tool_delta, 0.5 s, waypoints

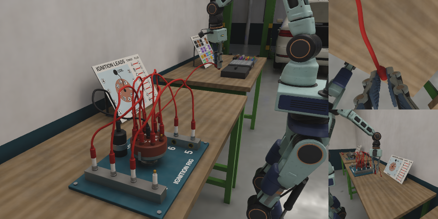R 287 264 1371, 13 99 7, -40 -1 92, 15. Base. Camera 1328, 0 36 93, 100 0 0

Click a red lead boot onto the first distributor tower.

R624334505510489540493 B500500500
